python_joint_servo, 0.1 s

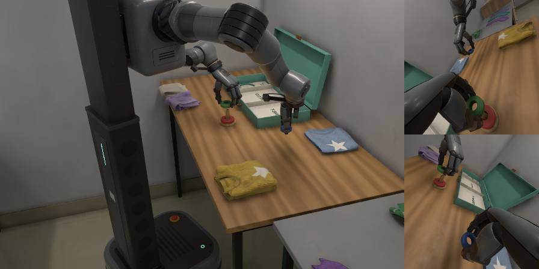R joints -46 97 6 127 98 -19 -34, 368 -363 100, 1 0 -100, 71 70 0, 33, tips 17 21 124, 26 70 125, 6 70 125, -14 42 56. L joints 17 32 -65 127 23 -65 11, 342 -69 102, 0 -1 -100, -38 92 -1, 42, tips 16 -14 124, 26 -72 125, 6 -72 124, -13 -42 57. Torso joints 721. Base. Camera -523 -1154 725, 49 72 -48, 81 -58 -5
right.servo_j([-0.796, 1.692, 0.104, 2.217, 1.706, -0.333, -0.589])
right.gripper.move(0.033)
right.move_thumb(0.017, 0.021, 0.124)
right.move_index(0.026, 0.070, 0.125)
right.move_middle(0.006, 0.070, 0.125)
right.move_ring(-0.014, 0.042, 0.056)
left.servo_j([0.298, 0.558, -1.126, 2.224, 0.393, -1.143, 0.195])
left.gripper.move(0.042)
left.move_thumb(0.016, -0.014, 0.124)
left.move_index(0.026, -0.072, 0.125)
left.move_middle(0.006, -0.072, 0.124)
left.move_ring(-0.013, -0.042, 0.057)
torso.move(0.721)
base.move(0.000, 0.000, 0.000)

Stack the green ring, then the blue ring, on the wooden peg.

right.servo_j([-0.793, 1.707, 0.093, 2.232, 1.707, -0.324, -0.597])
right.gripper.move(0.018)
right.move_thumb(0.018, 0.031, 0.122)
right.move_index(0.026, 0.064, 0.124)
right.move_middle(0.006, 0.064, 0.123)
right.move_ring(-0.013, 0.042, 0.056)
left.servo_j([0.300, 0.568, -1.117, 2.223, 0.406, -1.138, 0.187])
left.gripper.move(0.027)
left.move_thumb(0.017, -0.026, 0.123)
left.move_index(0.025, -0.067, 0.124)
left.move_middle(0.006, -0.066, 0.123)
left.move_ring(-0.013, -0.041, 0.058)
